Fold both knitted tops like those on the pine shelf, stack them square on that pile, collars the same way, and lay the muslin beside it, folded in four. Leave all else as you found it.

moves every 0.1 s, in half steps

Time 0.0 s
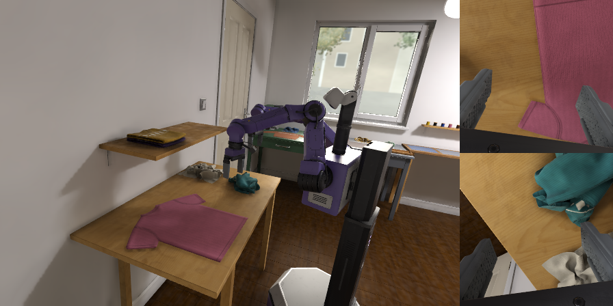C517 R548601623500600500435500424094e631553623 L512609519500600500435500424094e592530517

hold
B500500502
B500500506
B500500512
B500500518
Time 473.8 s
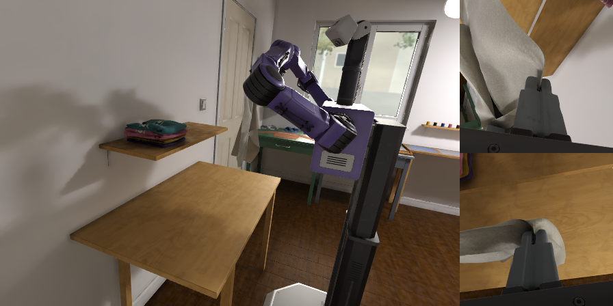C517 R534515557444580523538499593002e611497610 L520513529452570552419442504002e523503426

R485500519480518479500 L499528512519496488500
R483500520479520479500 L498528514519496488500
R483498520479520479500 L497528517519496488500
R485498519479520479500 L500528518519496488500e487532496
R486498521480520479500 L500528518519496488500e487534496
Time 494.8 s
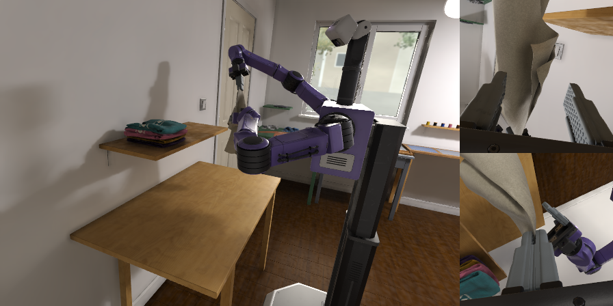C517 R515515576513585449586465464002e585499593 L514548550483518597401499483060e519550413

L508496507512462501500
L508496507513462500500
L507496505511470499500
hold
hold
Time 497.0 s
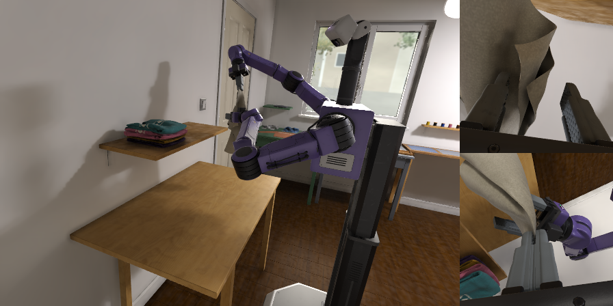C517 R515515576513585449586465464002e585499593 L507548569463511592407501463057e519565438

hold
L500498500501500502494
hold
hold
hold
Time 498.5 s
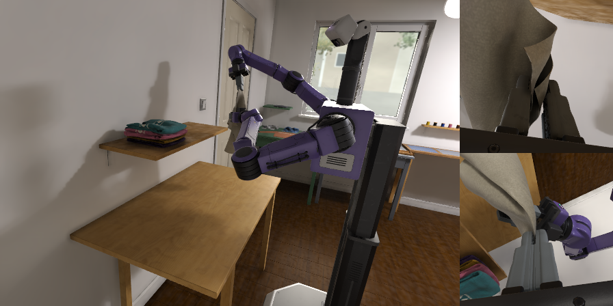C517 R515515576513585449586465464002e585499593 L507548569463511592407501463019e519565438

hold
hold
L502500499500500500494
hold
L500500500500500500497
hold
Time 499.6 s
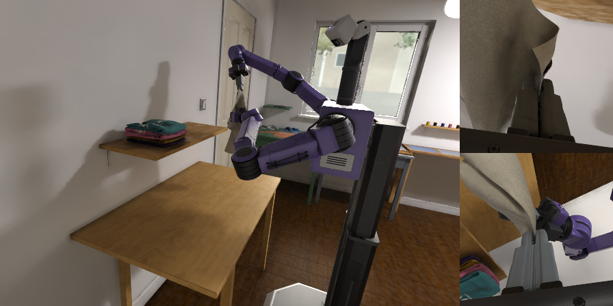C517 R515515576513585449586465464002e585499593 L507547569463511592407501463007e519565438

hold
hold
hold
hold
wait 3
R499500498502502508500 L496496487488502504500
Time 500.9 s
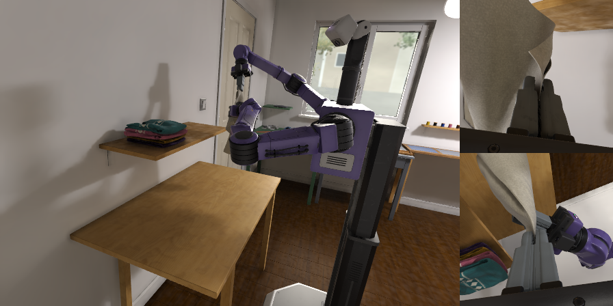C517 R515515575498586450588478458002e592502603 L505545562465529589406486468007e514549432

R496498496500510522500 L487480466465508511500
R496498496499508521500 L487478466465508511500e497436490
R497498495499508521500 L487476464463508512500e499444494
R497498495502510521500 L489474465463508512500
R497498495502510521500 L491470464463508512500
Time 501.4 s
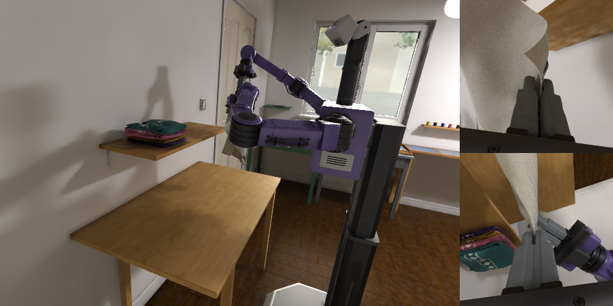C517 R514515574480585451587493452002e599506610 L502540554467549581407470480007e514535429

R499498494502510521500e527526527 L491466464463508512500
R499498494500508522500 L491462464464508509500
R497498495500510522500 L493462468464508509500
R496498497500510522500 L492462470465506511500
R498498496502510521500 L494462474463508512500
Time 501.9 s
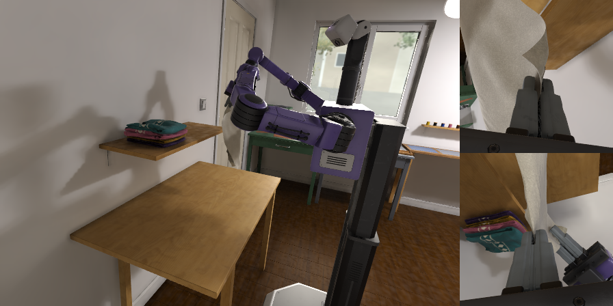C517 R513515572461580454583508445002e605511616 L500532546467567566409458497007e515522431

R498500496502508521500 L496462478463508512500e510450529
R497498495502508521500 L498462479463508512500e512452532
R497500495502508521500 L497464481466506513500e513454534
R497498495502510521500 L496464482466506513500e516452532
R497498495502510521500 L496466484465506511500e518452536
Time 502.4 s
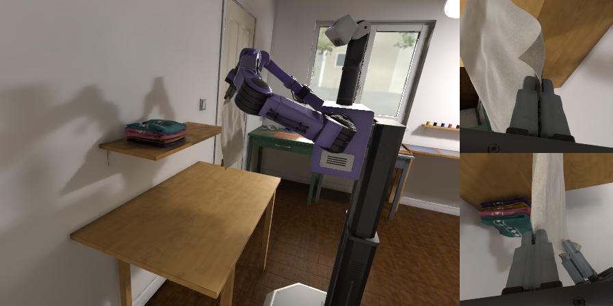C517 R512514571445573458576523440002e611515619 L499523542463580548414451515007e518511438

R498500496500510522500 L499466485465506511500e521452538
R498500496500510522500 L501466488465506511500e523454542
R498500496501508520500 L502466490468506512500
R499498498502506513500 L501476493478504509500
L500488496488502504500
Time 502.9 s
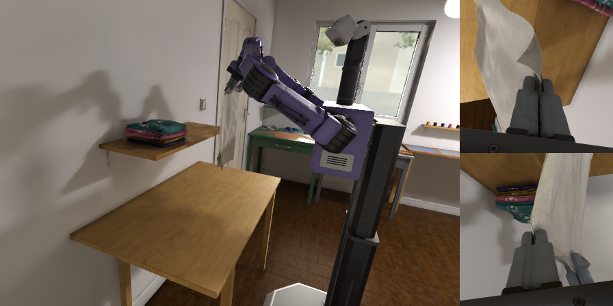C517 R512514570432563463568534435002e616519622 L499516539458586529419450532007e523501446

hold
hold
hold
hold
hold
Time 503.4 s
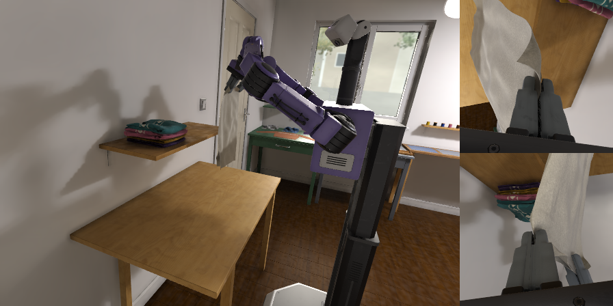C517 R511514570431563463567535434002e617519622 L498516539458587527419451532007e523500447

hold
hold
hold
hold
hold
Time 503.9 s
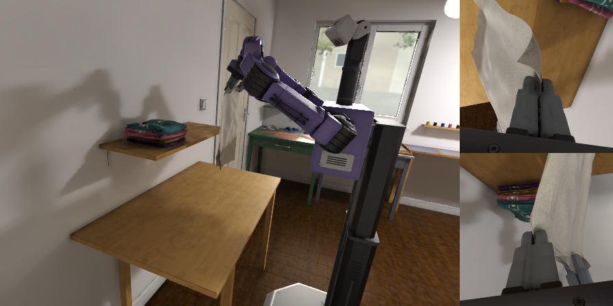C517 R512514570431563463567535434002e617519622 L499516539458587527419451532007e523500447

hold
hold
hold
hold
B502500500
B510500499
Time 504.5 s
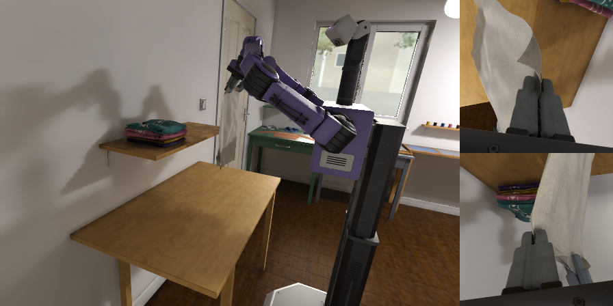C517 R512514570431563463567535434002e617519622 L499515540458586528419451533007e523500447

B524500498
B538500500
B550501504
B558501503
L489504501500500500500 B561501501
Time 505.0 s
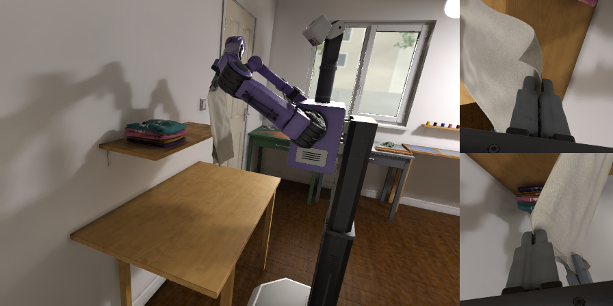C517 R491514583430563465565535433002e601519631 L478516553459587528420451535007e503500458

B559501499
B553501499
L510496497 B544501498
B531502499
B516502500
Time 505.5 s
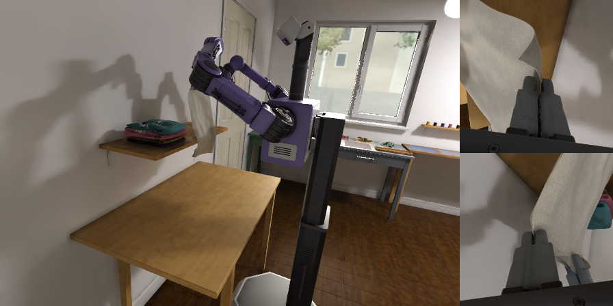C517 R470515594431563465565534432002e579519641 L456516563459587528420451535007e479500469

hold
hold
hold
hold
R494504505
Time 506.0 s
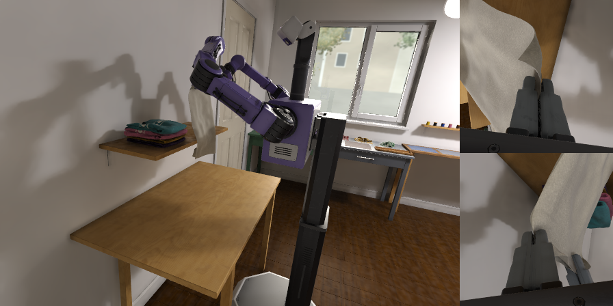C517 R472514593430563466565535432002e578519641 L458515563458586529421450535007e479500469

hold
hold
hold
hold
hold
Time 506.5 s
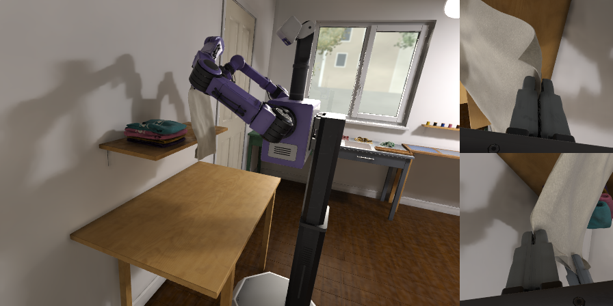C517 R472514593430563466565535432002e578519641 L458515563459586529421450535007e478500470

hold
R498500501500500500500 B500500500
hold
hold
hold
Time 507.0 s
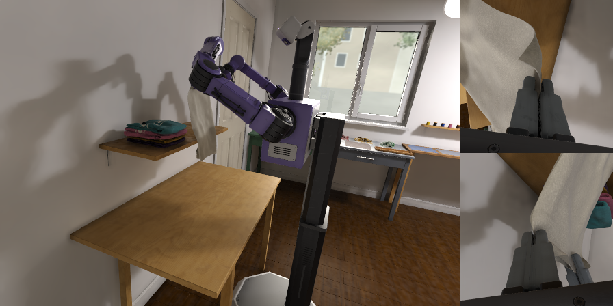C517 R471514593430563465565535432002e578519641 L457516563459586529421450535007e478500470

hold
hold
hold
hold
hold
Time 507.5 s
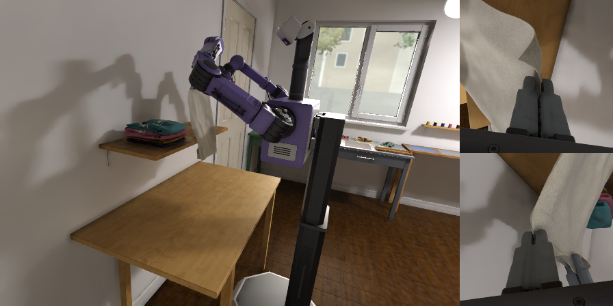C517 R471514593430563465565535432002e578519641 L457516563459586529421450535007e478500470

hold
R500500500
L500500500
hold
hold
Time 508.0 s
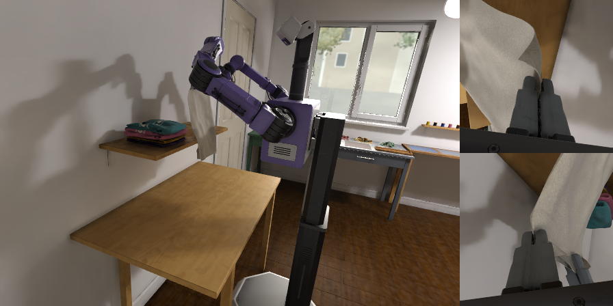C517 R471514593430563465565535432002e578519641 L457516563459586529421450535007e478500470

hold
hold
hold
hold
hold
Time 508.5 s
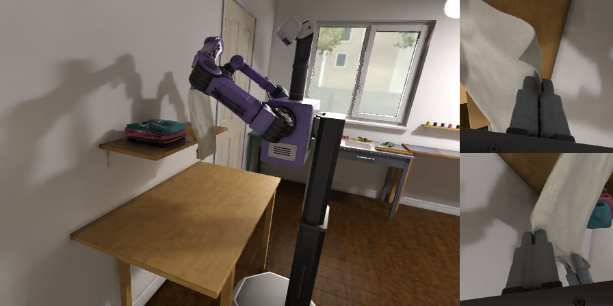C517 R471514593430563465565535432002e578519641 L457516563459586529421450535007e478500470

hold
hold
R471504510501500502500 L473500509500498504500
R444508521502502504500 L446500518502498508500
R424512527502502504500 L428502525503498510500
R420514529502502504500 L423502525504498512500e493522526
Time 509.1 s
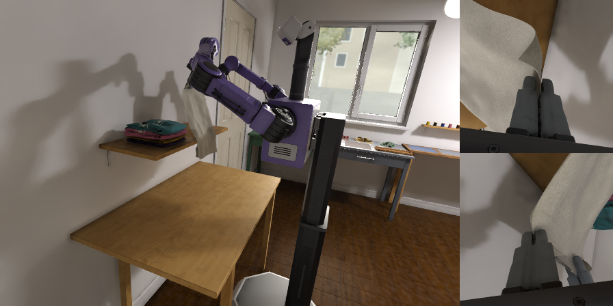C517 R462516597429562466564536432002e573519640 L448516567455584529423447534007e478502472

R426512526503502505500 L428502522504496512500e493524526
R432510525504502507500 L435500521504496512500
R440508523 L441500521504498512500
R445508523503502505500 L445500519504498513500
R446508522503504505500 L447502520
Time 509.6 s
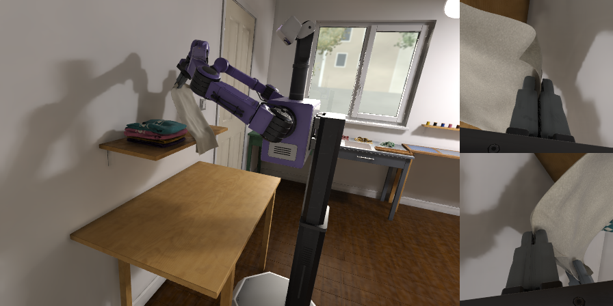C517 R447518602427560467562539433002e563519637 L434516572447579530427440531007e478505479

R448508521 L449502519504498509500
R451508522502504504500 L451502518504500507500e502514526
R454508521502504504500 L453502517504500507500e501516524
R456508520 L456502515503500505500e504514525
R459506521502504504500 L456502515504500507500
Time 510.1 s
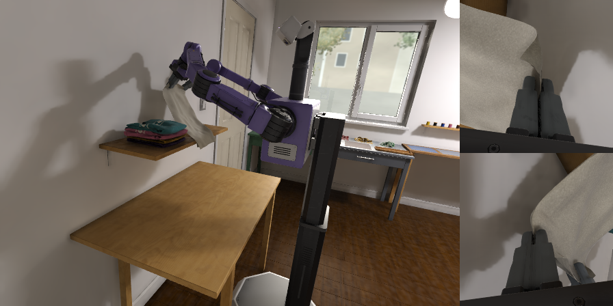C517 R436520606425558469560542432002e556519633 L424517576444577532429436530007e478508485

R461506520 L461504515502500508500
R462506517502504504500 L461504515
R465506515502506504500 L464504513503500505500
R470506515 L465504511504500507500
R473504513501504502500 L470504508
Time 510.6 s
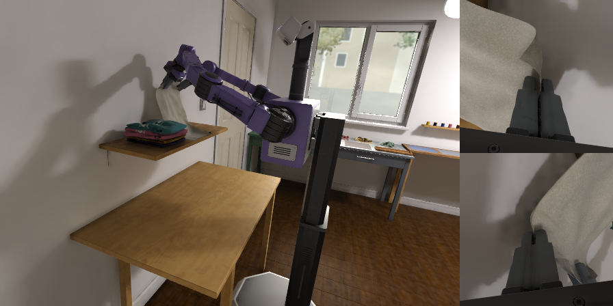C517 R428521610423557471557543430002e549520629 L415519580441573533432432529007e480509490

R477504512501504502500 L474504506501498506500
R484502508 L482502504
L492500502502500504500
hold
hold
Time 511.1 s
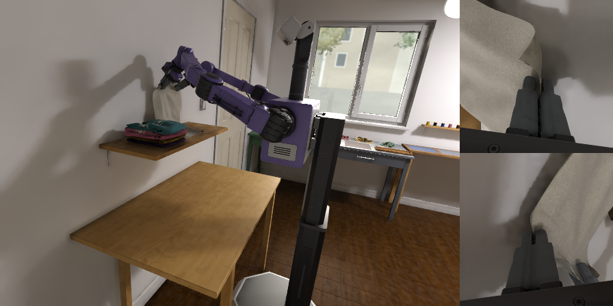C517 R425522611422556472556544430002e547520627 L413519581439572534434431528007e481510492

hold
hold
hold
hold
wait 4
R505512497508490503500 L502514495500498500500
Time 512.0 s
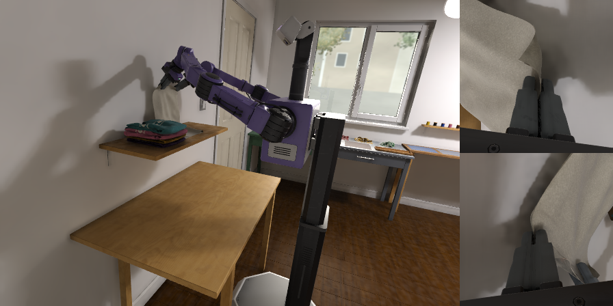C517 R425522611422556472556544430002e547520627 L413519581439572534434431528007e481510492

R508526494514478506500 L505528493e483516479
R512536492520472508500 L510540488499498503500e475522468
R513538491520470508500 L512540487
R515536490520470508500 L513538487499498503500
R519534488520468508500 L513538487498498501500
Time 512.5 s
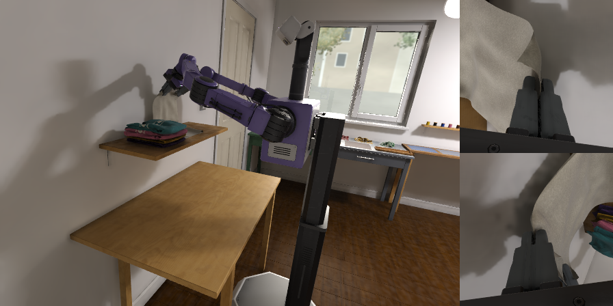C517 R428530609426556464567556451002e548524629 L415528578437571533435430527007e476514485

R521532487520468508500 L515536486498498501500
R521532487520468508500 L518534487498498501500
R521532485520468508500 L521534485498498501500
R523532484521468510500 L523534484498498501500
R525532483521468510500 L523532484498498501500e489514474
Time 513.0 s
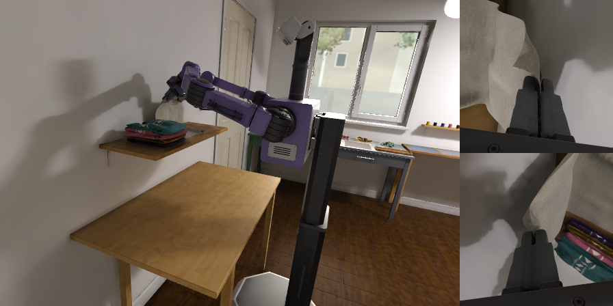C517 R432537605432558455571567478002e550528631 L419536575436570531435429527007e474515479

R528530484520468508500 L525532483
R528532484521468507500 L525532483498498501500
R528532484521468507500 L525532483
R530532483520468508500 L526532485498498501500
R530532483520468508500 L528534484498498501500
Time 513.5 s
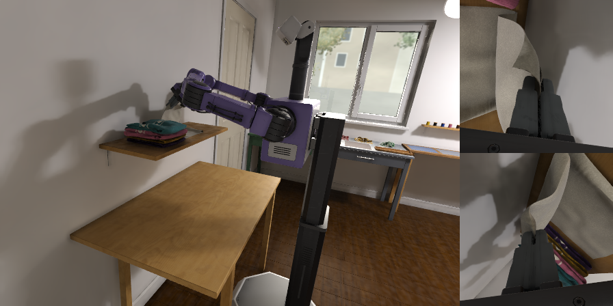C517 R439544602440561448568573508002e553531633 L425543571435570529435429527007e472518473

R531534482520468508500 L530536483
R531534482520468508500 L530536485498498501500e495512480
R532534484520468508500 L530536483e495514480
R530534483520468508500 L530534485498498501500e496512487
R530532485520468508500 L530534485498498501500
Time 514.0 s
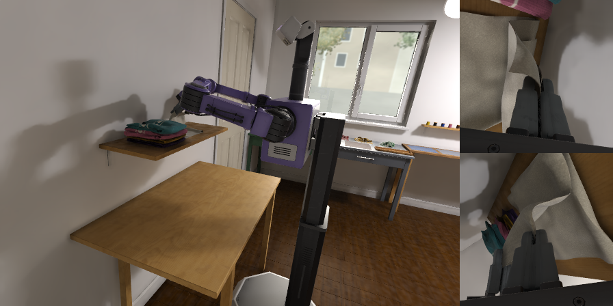C517 R446552598450566444558574535002e555533635 L432551568434570528436428527007e471520469

R530532485520468508500 L530534487499498503500
R530530487519472506500 L528532488
R530530487516474505500 L528530488498498501500
R528528488516476505500 L528530488498498501500
R528528488516476505500 L526530489
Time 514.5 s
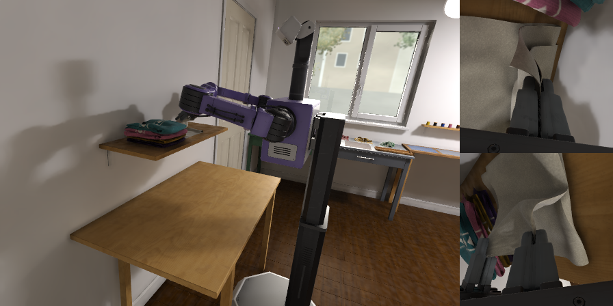C517 R452559595458572444544570557002e557534636 L438559565432569526437427526007e470521467

R526526489516476505500 L526528489e497510495
R526526489514476506500 L524528490498498501500e497512495
R524526490514476506500 L524528490
R524524490514478506500 L522526491
R517514494511484504500 L515516495
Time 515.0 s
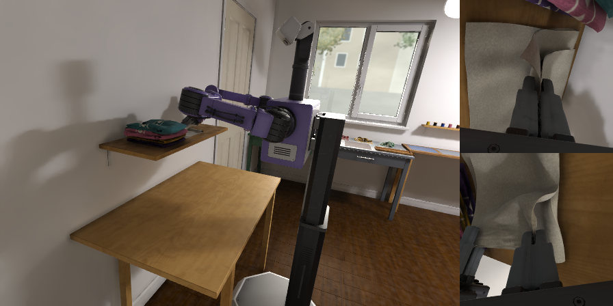C517 R458565593465576446529564571002e559535637 L444565563432568525437427526007e470522466

L507506496
hold
hold
hold
R506506495500498500500 L506504495501500502500
R513510491501498502500 L513510491502500504500
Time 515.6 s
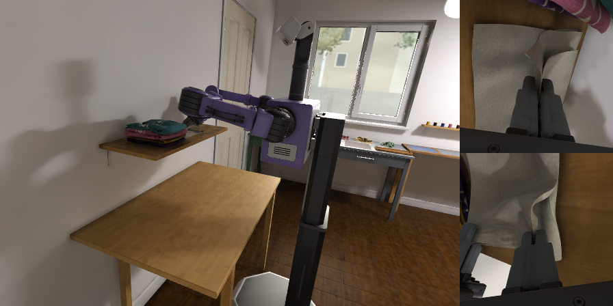C517 R459566592466577446527563573002e559535637 L445566562431568526437427526007e470522465

R518512487503496501500 L516512487501500506500
R518510487503496501500 L514512488501500506500
R514512488503494501500 L511512490503500505500
R510512493503496501500 L507514492503500505500
R506512495 L504514496
